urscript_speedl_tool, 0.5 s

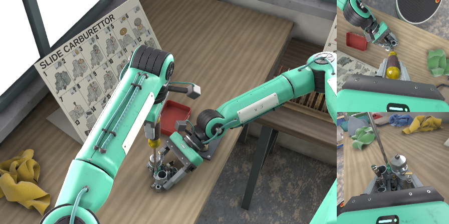R -33 1033 647, -72 46 -51, -58 1 82, 75. L -43 801 634, -3 100 1, -30 0 -96, 31. Base. Camera 1053, -1 76 65, 100 1 0

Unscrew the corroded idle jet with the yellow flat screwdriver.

speedl(in_tool([0.000, 0.000, 0.000, 0.00, 0.00, 0.00]), a=5) # right
rq_move(103) # right
speedl(in_tool([0.001, -0.001, 0.005, 0.04, 0.00, 1.61]), a=5) # left
rq_move(255) # left
set_base([0.000, 0.000, 0.000])
